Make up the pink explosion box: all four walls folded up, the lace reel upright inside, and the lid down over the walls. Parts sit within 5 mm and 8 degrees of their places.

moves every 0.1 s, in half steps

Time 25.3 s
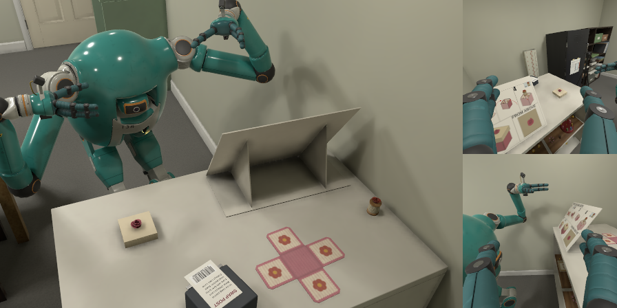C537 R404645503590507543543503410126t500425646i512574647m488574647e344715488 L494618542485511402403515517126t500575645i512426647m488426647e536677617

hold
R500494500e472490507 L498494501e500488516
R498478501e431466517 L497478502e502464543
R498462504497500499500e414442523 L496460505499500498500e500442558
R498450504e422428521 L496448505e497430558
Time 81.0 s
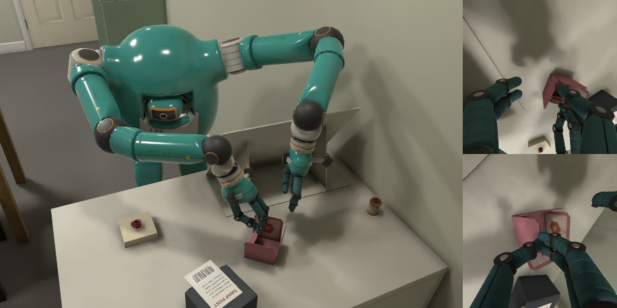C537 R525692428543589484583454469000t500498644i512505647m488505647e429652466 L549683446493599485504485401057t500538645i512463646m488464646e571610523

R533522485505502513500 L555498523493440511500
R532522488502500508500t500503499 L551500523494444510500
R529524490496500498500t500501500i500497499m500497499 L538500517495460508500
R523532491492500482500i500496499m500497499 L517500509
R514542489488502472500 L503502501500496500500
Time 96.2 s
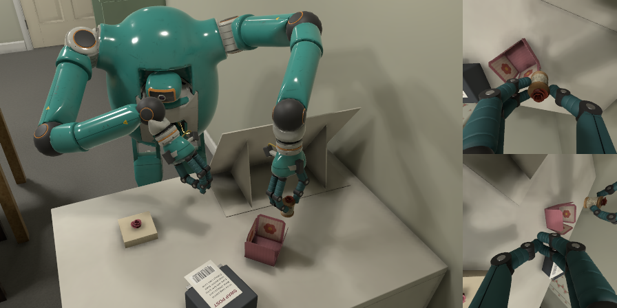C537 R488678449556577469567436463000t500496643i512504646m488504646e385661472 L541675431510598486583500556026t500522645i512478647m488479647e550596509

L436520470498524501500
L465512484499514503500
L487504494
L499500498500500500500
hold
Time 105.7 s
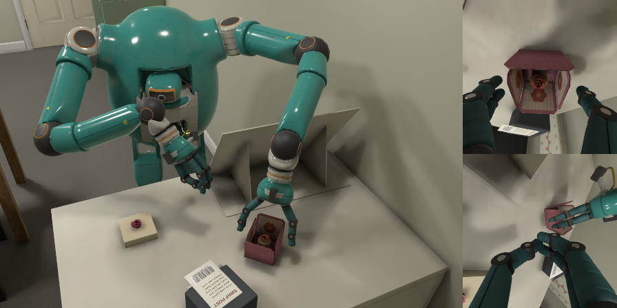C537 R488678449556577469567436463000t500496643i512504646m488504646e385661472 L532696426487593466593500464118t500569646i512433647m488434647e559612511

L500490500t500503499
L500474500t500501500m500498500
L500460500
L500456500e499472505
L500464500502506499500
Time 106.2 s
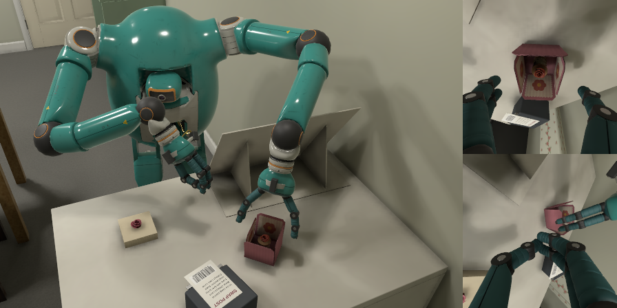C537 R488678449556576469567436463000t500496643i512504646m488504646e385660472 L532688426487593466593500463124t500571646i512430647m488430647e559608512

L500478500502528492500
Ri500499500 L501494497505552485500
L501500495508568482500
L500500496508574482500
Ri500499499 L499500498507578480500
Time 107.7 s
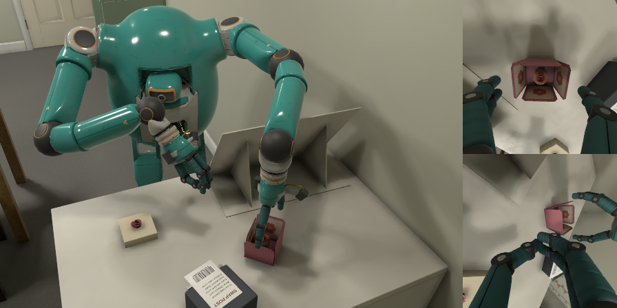C537 R488678449556577469567436463000t500496643i512504646m488504646e385660472 L532685425502600500463501407124t500571646i512430647m488430647e541616498

hold
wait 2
L497530499t500491500i500508500m500508500
L495558499500498500500t500487500i500511500m500512500
L495556499i500511500m500511500
L497530499t500493500i500510500m500511500
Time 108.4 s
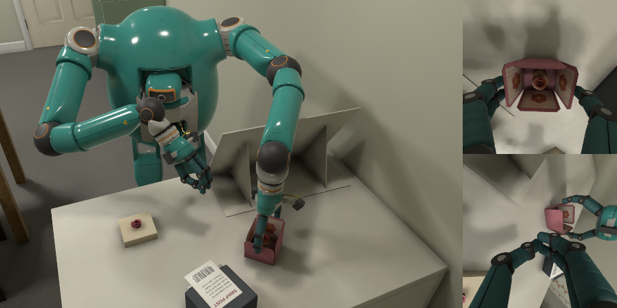C537 R488678449556577469567436463000t500496643i512504646m488504646e385661472 L531694425502600500464501407102t500560646i512440647m488441647e539621498

L500512500t500496500i500511500m500511500
Lt500496500i500510500m500510500
L500500500t500494500i500504500m500504500
Lt500493500i500503500m500503500
Lt500501500i500502500m500503500
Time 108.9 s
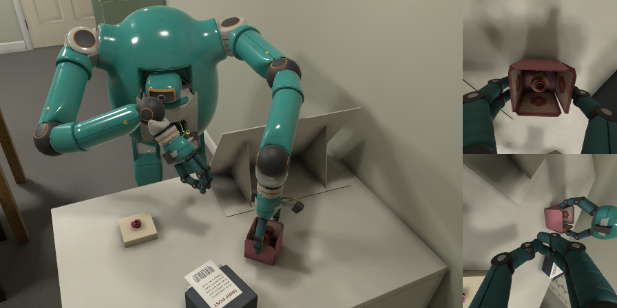C537 R488678449556577469567436463000t500496643i512504646m488504646e385660472 L531696425502600500464501407084t500552646i512451647m488451647e539622497

Lt500501500m500501500
Lt500499500i500499500
Lt500495500i500502500m500503500
Li500500499m500500499
Li500502500m500502500
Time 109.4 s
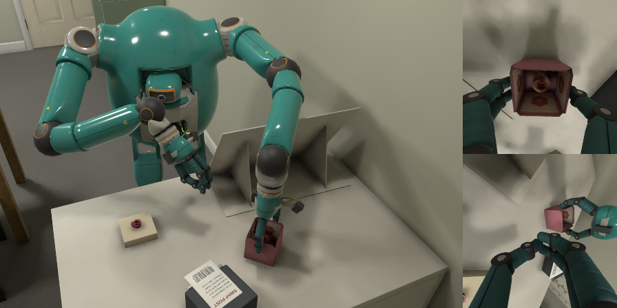C537 R488678449556577469567436463000t500496643i512504646m488504646e385661472 L531696425502600500464501407080t500550646i512452647m488453647e539622497

Lt500494500i500505500m500505500
Lt500493499i500506500m500507500
Lt500495500i500504500m500505500
hold
Lt500497500i500503500m500503500
Lt500498500i500502500m500502500
Li500501500
Lt500498500
R494500501 Lt500499500m500501500
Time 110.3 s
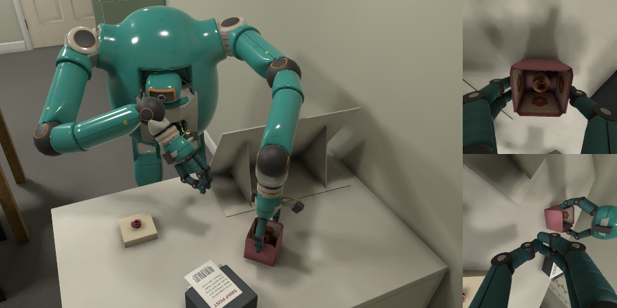C537 R488678449556577469567436463000t500496643i512504646m488504646e385661472 L531696425502600500464501407078t500549646i512454647m488454647e539622497

R463500501 Li500501500
R428502500 L501502502t500501500i500499500m500499500
R406502502 L498500501t500502500i500498500m500498500
R400502503 L498498501t500503500i500496500m500496500
R397502503 L500496500t500504500i500495500m500495500
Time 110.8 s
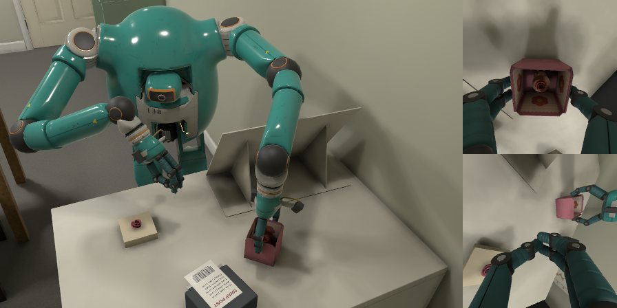C537 R470678449556576468567435463000t500496643i512504646m488504646e368661476 L531696425502600500464501407082t500551646i512452647m488453647e540622498

R397500503 L502492499t500511500i500488500m500487500
R397500503 L500476500t500513500i500486500m500485500
R397502503 L500458500
R397502503 L500452500
R396502501 L494454501500502500500
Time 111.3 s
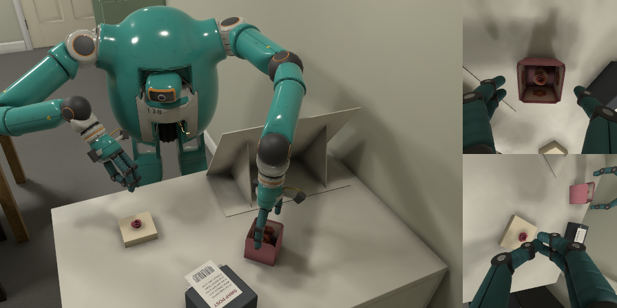C537 R439678449556576469567435463000t500496643i512504646m488504646e341657489 L531687425502600500464501407111t500565646i512437647m488437647e540618498

R396502501 L456460505496512498500i500499500e495460503
R397500503501498502500 L412464508493522492500
R395500504 L383472511492530491500
R399502502 L372482515490532492500
R419502501 L368492517489534490500
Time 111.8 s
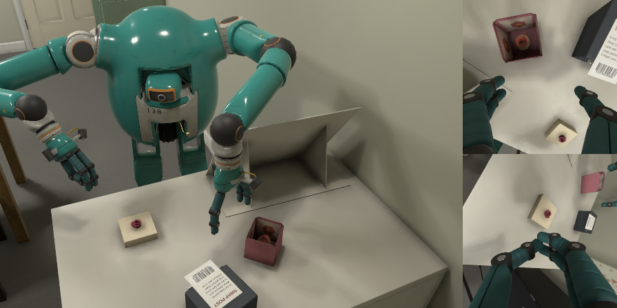C537 R412679449556577469567436463000t500496643i512504646m488504646e320644509 L504679427508599492444498418112t500565646i512436647m488436647e534608497

R442500500 L371500521489534490500
R469500499 L372510522490534492500
R488500500m500499500 L373516524490532492500
L373526528490532492500
L378532530490532492500
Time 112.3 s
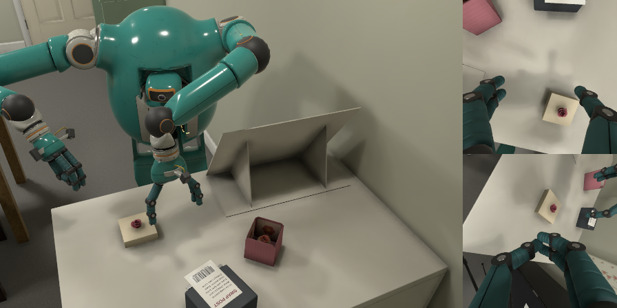C537 R406679449556577469567436463000t500496643i512504646m488504646e316640516 L470684432513597480421498439112t500565646i512436647m488436647e517606493

L379542532490532492500
L387548532491530493500
L407542527492524495500e427518499
L437532519495516496500
L467518510496510498500
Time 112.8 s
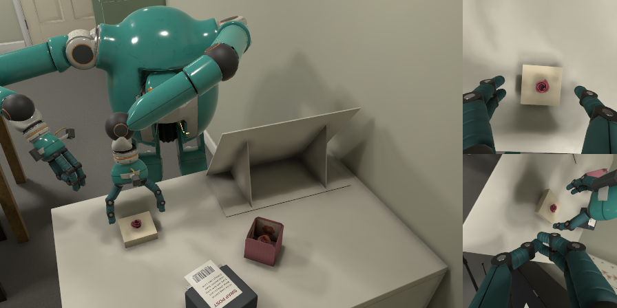C537 R406679449556577469567436463000t500496643i512504646m488504646e316640515 L447693438514595471410500457112t500565646i512436647m488436647e497611492

L489508504
hold
hold
hold
L501526497t500495500i500503500m500504500
L501552495t500487500i500511500m500512500
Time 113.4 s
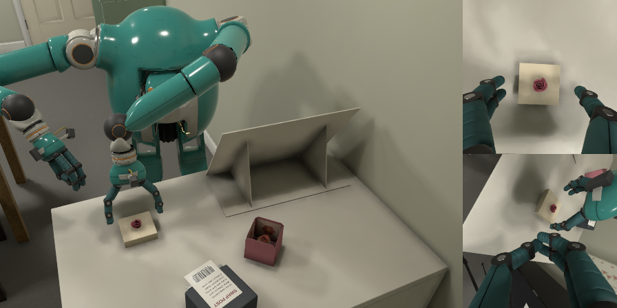C537 R406679449556577469567436463000t500496643i512504646m488504646e316640516 L445696438513594470409500459110t500565646i512437647m488437647e496613492

Ri500498499 L500558496i500511500
R499500498 L501546497t500491500i500511500m500512500
L500530500i500510500m500505500
L500518500t500496500i500504500m500505500
L500508500t500506500i500499500m500501500
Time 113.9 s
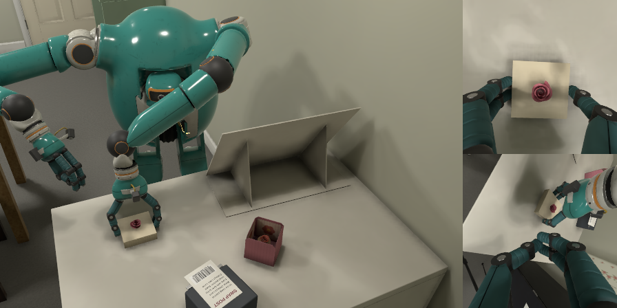C537 R406679449556577469567436463000t500496643i512504646m488504646e316640516 L445707437513594470409500459086t500553646i512450647m488450647e494620491

Lt500502500i500501500m500503500
Lt500497501i500505500m500505500
Lt500490500i500510500m500511500
L500500500t500490500i500510500
Lt500490500m500510500
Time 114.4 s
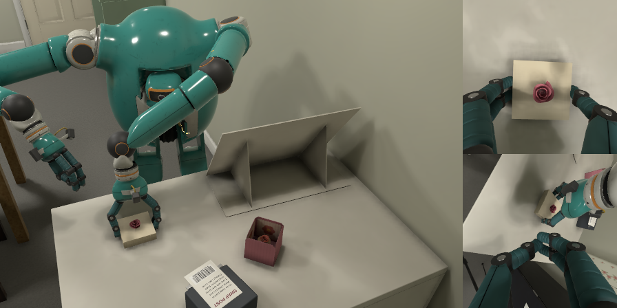C537 R406679449556577469567436463000t500496643i512504646m488504646e316640516 L445707437514594470409500459083t500553646i512453647m488453647e494620491

hold
L500498500
L500492500
L500482500
L500460500
L502436499
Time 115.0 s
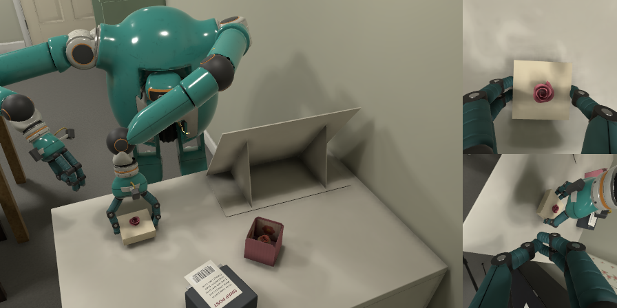C537 R406679449556577469567436463000t500496643i512504646m488504646e316640516 L446703437514594470409500459082t500553646i512454647m488454647e495617491

L501418497
L502416499
L500446500
hold
hold
